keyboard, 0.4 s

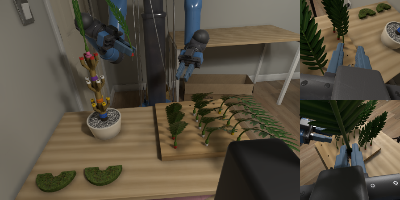R -86 215 675, 81 42 -41, -45 0 -89, 10. L 115 338 684, -47 50 -73, -84 0 54, 26. Base. Camera 1264, -3 55 84, 100 6 0

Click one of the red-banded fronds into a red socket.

R> a88 r29 s1 e16 x10 L> a25 f59 s29 i3 q16 l1
